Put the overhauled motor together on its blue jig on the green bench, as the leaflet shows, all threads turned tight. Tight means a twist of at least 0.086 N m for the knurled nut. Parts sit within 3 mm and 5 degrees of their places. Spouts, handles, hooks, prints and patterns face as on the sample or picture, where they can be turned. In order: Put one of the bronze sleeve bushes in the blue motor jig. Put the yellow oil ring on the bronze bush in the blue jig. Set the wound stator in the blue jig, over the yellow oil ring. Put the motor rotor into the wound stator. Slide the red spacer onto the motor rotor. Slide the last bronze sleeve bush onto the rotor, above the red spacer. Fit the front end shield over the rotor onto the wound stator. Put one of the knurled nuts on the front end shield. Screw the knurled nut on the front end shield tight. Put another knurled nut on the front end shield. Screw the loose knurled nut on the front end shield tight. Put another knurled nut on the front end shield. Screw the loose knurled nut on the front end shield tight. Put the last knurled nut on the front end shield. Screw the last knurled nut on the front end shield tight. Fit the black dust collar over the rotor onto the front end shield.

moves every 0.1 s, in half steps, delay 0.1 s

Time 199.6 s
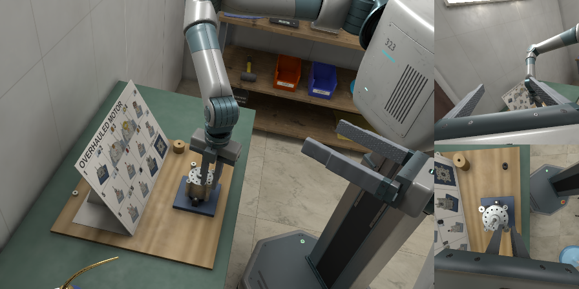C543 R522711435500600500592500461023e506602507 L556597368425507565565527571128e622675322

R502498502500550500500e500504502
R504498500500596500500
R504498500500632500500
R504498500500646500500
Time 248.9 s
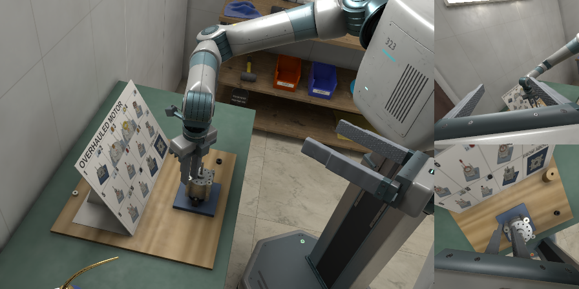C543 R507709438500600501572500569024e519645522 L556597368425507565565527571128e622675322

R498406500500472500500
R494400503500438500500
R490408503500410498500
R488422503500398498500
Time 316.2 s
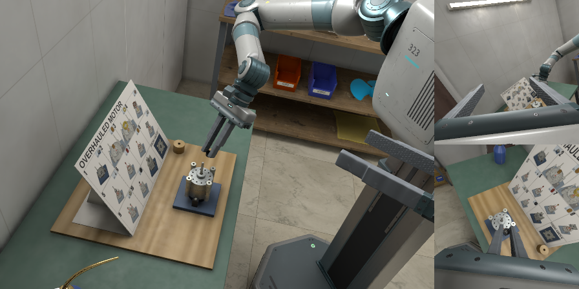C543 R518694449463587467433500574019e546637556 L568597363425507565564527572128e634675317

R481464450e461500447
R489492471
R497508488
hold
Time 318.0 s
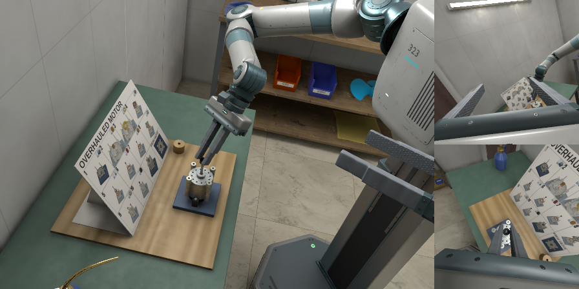C543 R515696442462587467433500575019e543640549 L568597363425507565565527572128e634675317

R502512500
hold
R502504502
hold
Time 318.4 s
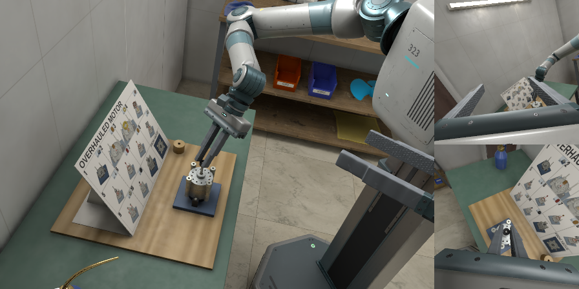C543 R515697442462587467433500575019e543640549 L568597363425507565565527572128e634675317

hold
hold
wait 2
R502510500
R502522500
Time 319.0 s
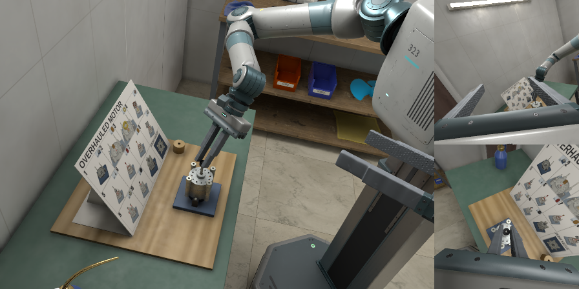C543 R515698442462586467433500575019e543641550 L568597363425507565565527572128e634675317

R502534500500500498500
R502538500
R502536500
R502532502
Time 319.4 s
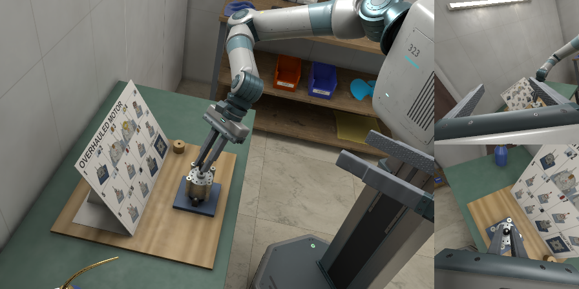C543 R515704442463587467433500575019e545643549 L568597363425507565565527572128e634675317

R502526502
R502518500
R502510500
hold
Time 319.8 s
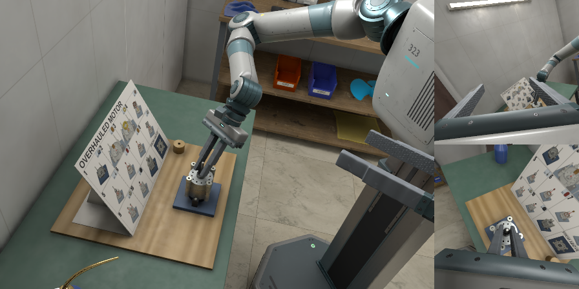C543 R515707442463587467433500575019e545645549 L568597363425507565565527572128e634675317

R502504500
R502500500
R502498500
hold
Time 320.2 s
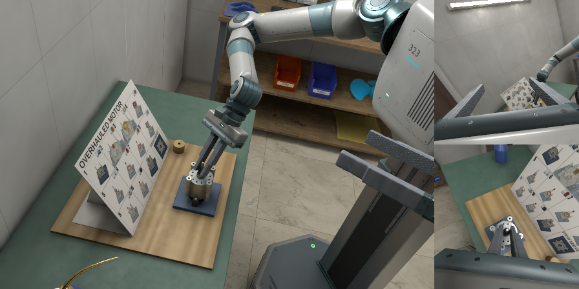C543 R515707442463587467433500575019e545645549 L568597363425507565565527572128e634675317

hold
R502498500500500500510
R502498500500500500509
hold
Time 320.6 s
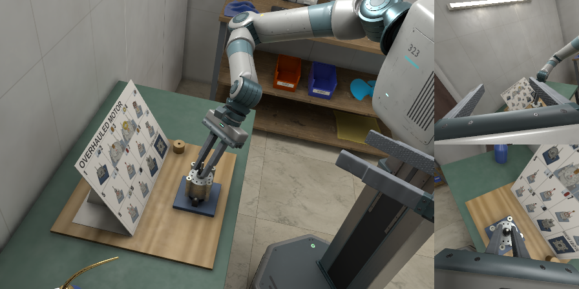C543 R515707442463587467433500575028e545645549 L568597363425507565565527572128e634675317

hold
R502494500
R502478502e492486501
R502458502e488478501
R502426502e482466502
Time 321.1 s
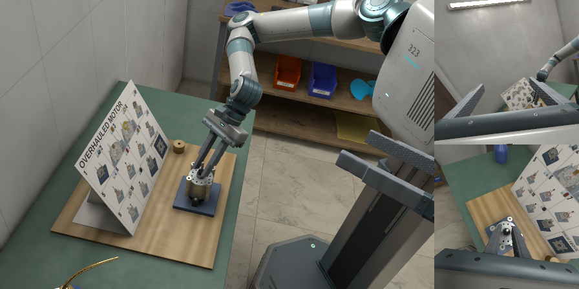C543 R515704442463587467433500575028e545643549 L568597363425507565565527572128e634675317

R505404508e481456508
R509404533498500502500e495444535
R518420565496500504500
R527444592495500507500
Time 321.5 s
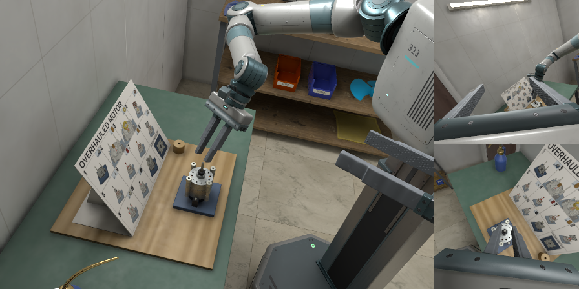C543 R516689447462586466434500575028e544635555 L568597363425507565565527572128e634675317

R530460604495500507500
R526486588496500504500
R518504561
R509510529
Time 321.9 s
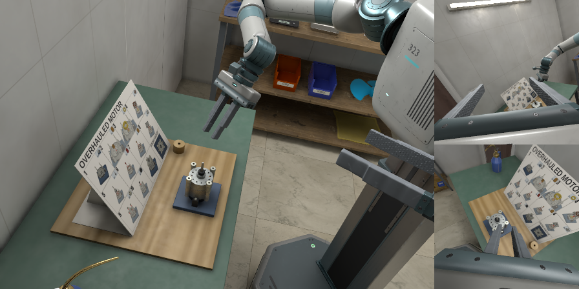C543 R520685462460584464433500575028e554627571 L568597364425507565565527572128e634675317

hold
hold
hold
hold
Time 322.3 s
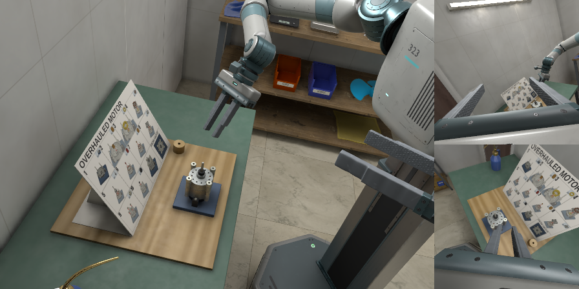C543 R520686463460584464434500575028e556626572 L568597363425507565565527572128e634675317

hold
hold
hold
hold
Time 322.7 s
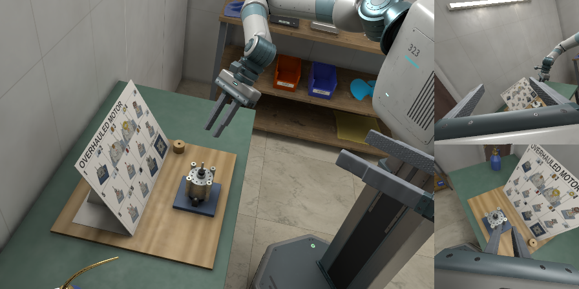C543 R520686463460584464434500575028e556626572 L568597363425507565565527572128e634675317

hold
hold
hold
hold
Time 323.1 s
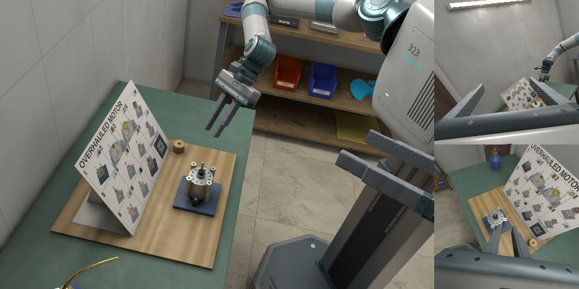C543 R520686463460584464434500575028e556626572 L568597363425507565565527572128e634675317

hold
hold
hold
hold
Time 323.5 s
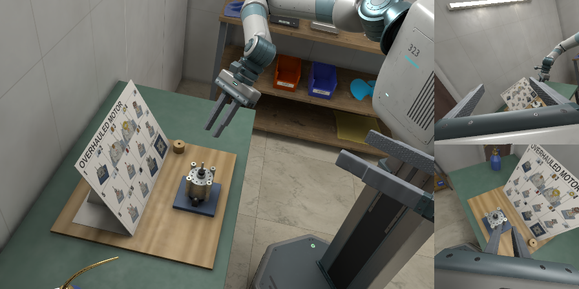C543 R520686463460584464434500575028e556626572 L568597363425507565565527572128e634675317

done
